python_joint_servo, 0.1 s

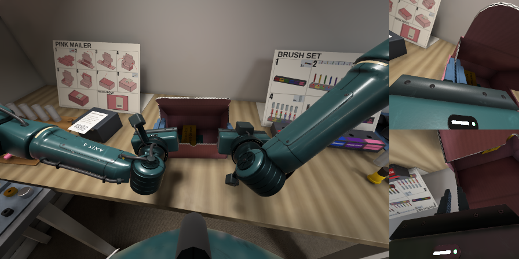R joints 122 18 -137 139 -155 90 141, 455 -116 919, 94 -3 -35, 5 100 3, 16. L joints 86 32 -111 130 -5 -100 112, 490 100 909, 98 4 -18, 6 -100 7, 2. Torso joints 285. Base. Head 0 42. Camera 113 0 1220, 74 0 -67, -1 -100 0
right.servo_j([2.126, 0.321, -2.390, 2.425, -2.710, 1.566, 2.464])
right.gripper.move(0.016)
left.servo_j([1.492, 0.559, -1.940, 2.264, -0.084, -1.745, 1.950])
left.gripper.move(0.002)
torso.move(0.285)
base.move(0.000, 0.000, 0.000)
head.move(-0.006, 0.733)

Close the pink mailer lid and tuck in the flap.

right.servo_j([2.191, 0.474, -2.311, 2.431, -2.545, 1.377, 2.250])
left.servo_j([1.491, 0.559, -1.937, 2.263, -0.076, -1.743, 1.952])
left.gripper.move(0.000)
